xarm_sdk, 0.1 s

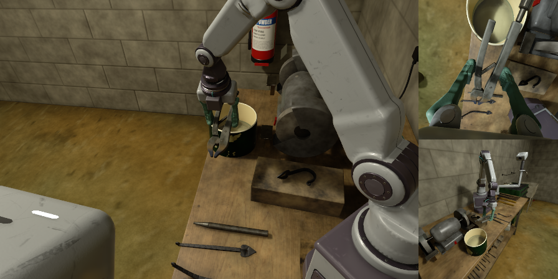R 451 22 198, 12 -18 -98, -74 -67 4, 49. Camera -63 363 698, 64 -37 -68, -55 -83 -6
arm.set_servo_cartesian([451.4, 21.6, 198.1, 177.9, -12.5, -47.2])
arm.set_gripper_position(415)

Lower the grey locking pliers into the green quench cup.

arm.set_servo_cartesian([467.5, 0.8, 207.8, 177.7, -17.7, -55.2])
arm.set_gripper_position(335)
